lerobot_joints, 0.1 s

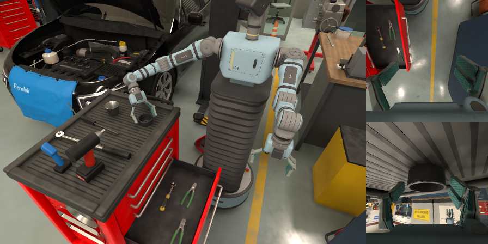R joints 10 62 69 104 -78 -78, 404 -434 971, 40 58 -70, -82 57 0, 99. L joints 70 0 45 0 -115 0, 553 212 1049, 0 0 -100, 0 100 0, 120. Torso joints 410. Camera 1159 96 1707, -71 -29 -64, -39 92 1
{"right_j1.pos": 10.0, "right_j2.pos": 62.0, "right_j3.pos": 69.5, "right_j4.pos": 104.4, "right_j5.pos": -78.2, "right_j6.pos": -77.7, "right_grip.pos": 82, "left_j1.pos": 70.0, "left_j2.pos": 0.0, "left_j3.pos": 45.0, "left_j4.pos": 0.0, "left_j5.pos": -115.1, "left_j6.pos": -0.1, "left_grip.pos": 100, "t1.pos": 409.8}

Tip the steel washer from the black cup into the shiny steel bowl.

{"right_j1.pos": 9.9, "right_j2.pos": 61.9, "right_j3.pos": 69.5, "right_j4.pos": 104.0, "right_j5.pos": -78.0, "right_j6.pos": -77.5, "right_grip.pos": 82, "left_j1.pos": 70.0, "left_j2.pos": 0.0, "left_j3.pos": 45.0, "left_j4.pos": 0.0, "left_j5.pos": -115.1, "left_j6.pos": -0.1, "left_grip.pos": 100, "t1.pos": 409.8}
